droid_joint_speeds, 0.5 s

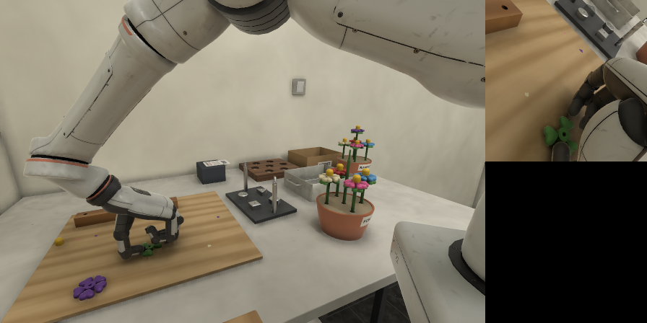R joints -6 60 69 -58 91 112, 680 -52 8, -1 0 -100, -47 -88 1, 26, tips 23 34 155, 24 100 157, 8 62 106, -14 57 94, -30 55 84. Torso joints 582. Base. Camera 290 298 365, 37 -89 -27, -92 -38 -1

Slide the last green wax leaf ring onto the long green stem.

[0.00, 0.00, 0.00, 0.00, 0.00, 0.00, 0.89, 0.001, 0.016, 0.001, 0.000, -0.014, 0.002, 0.000, 0.000, 0.000, 0.000, 0.000, 0.000, 0.000, 0.000, 0.000, 0.000, 0.000, 0.000, 0.000]
